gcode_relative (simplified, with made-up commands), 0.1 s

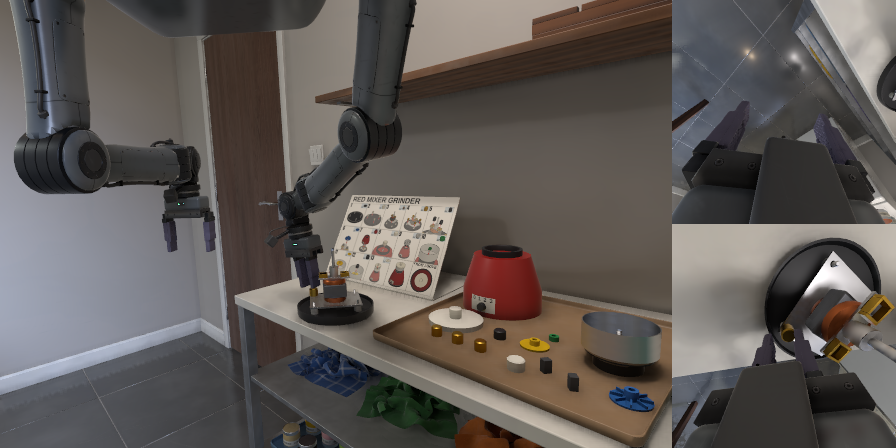R 440 -48 70, -4 -14 -99, -63 -77 13, 29. L 381 234 189, 0 0 -100, -15 -99 0, 94. Base. Camera -559 -178 365, 99 5 -14, 5 -100 -5

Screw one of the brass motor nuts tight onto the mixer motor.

T1 G91 G1 X-0.7 Y0.7 Z0.1 A0.6 B1.5 C12.3 S29.0
